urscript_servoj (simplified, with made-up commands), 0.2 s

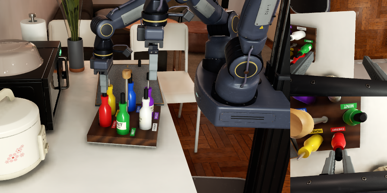R joints -51 72 -33 56 17 68 32, 522 136 925, 0 0 -100, 6 100 0, 15. L joints 0 -2 -16 99 -20 78 -12, 349 383 1109, 0 0 -100, 0 100 0, 110. Torso joints 529. Base. Camera 348 1308 1474, 2 -90 -44, -100 -3 2
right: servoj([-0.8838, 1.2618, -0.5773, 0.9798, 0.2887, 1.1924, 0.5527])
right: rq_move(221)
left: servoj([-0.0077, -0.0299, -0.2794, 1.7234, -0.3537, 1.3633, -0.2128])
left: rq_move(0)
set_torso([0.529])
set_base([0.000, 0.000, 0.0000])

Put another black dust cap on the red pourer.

right: servoj([-0.8861, 1.2519, -0.5769, 0.9827, 0.2851, 1.2027, 0.5543])
right: rq_move(233)
left: servoj([-0.0087, -0.0327, -0.2782, 1.7223, -0.3544, 1.3669, -0.2119])
set_base([0.000, 0.000, 0.0002])
